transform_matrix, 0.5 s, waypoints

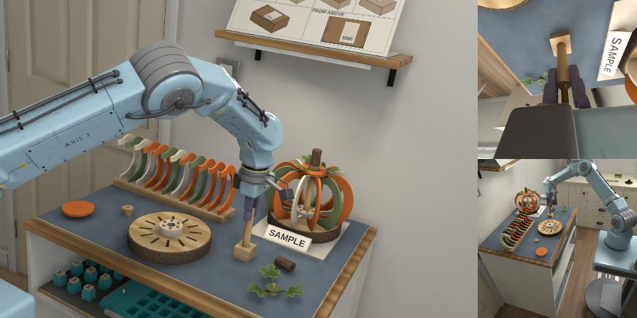R 623 -278 129, 0 0 -100, 100 0 0, 17. Base. Camera -264 -664 610, 85 41 -34, 47 -87 12
matrix: -0.003 1.000 0.003 0.623 1.000 0.003 -0.002 -0.278 -0.002 0.003 -1.000 0.129; gripper: 0.017
base: 0.000 0.000 0.000

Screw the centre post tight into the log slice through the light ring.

matrix: -0.007 1.000 0.003 0.623 1.000 0.007 -0.002 -0.277 -0.002 0.003 -1.000 0.150; gripper: 0.011
